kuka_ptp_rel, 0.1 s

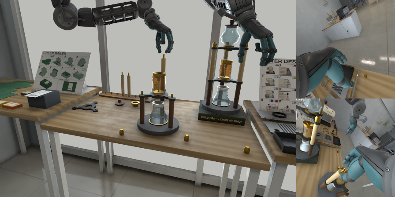R joints -24 -2 -79 106 121 79 -122, 114 175 1092, 7 2 -100, 96 26 7, 34, tips 15 22 124, 24 71 126, 6 71 125, -10 40 66. L joints -5 59 -25 115 23 -51 46, 450 327 1074, 0 -1 -100, -100 1 0, 69, tips 15 -5 125, 24 -89 126, 6 -89 125, -10 -40 66. Torso joints 659. Base. Camera 859 -290 1146, -84 44 -32, 46 89 1

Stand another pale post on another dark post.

R: PTP_REL {A1 0.05, A2 -0.15, A3 -2.98, A4 -1.29, A5 -1.04, A6 1.92, A7 2.45}
L: PTP_REL {A1 -0.22, A2 0.05, A3 0.02, A4 0.00, A5 -0.11, A6 0.12, A7 0.08}
L: GRIP(69.3)
